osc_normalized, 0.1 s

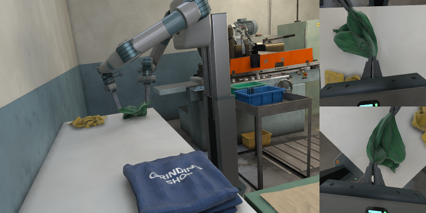R 343 -148 939, 16 12 -98, 60 -80 0, 7. L 541 -59 938, -20 -3 -98, -14 99 0, 4. Base. Camera 612 1535 1287, -20 -95 -23, -97 23 -11

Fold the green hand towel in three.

[0.048, 0.031, 0.083, 0.000, 0.000, 0.000, 0.93, 0.046, 0.072, 0.083, 0.010, -0.006, 0.093, 0.96, 0.000, 0.000, 0.000]
